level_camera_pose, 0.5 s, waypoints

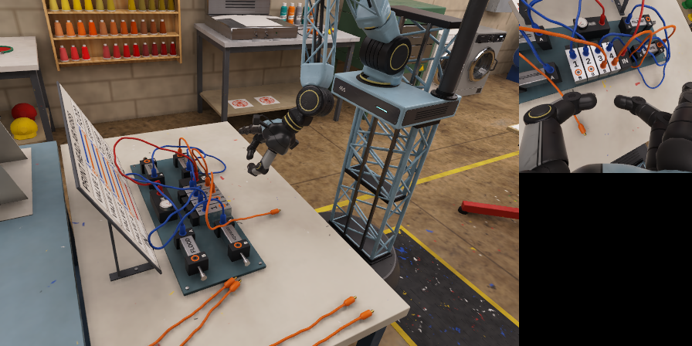R 16 575 951, -59 80 9, -10 -18 98, 27, tips 0 -26 158, 30 124 157, 0 24 160, -30 124 157. Base. Camera 746, 4 54 84, 100 -8 0
R504644488441580509490482598027t500500500i500500500m500500500r500500500 B500500500

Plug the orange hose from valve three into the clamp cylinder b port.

R517640483476597509464482591026r500501500
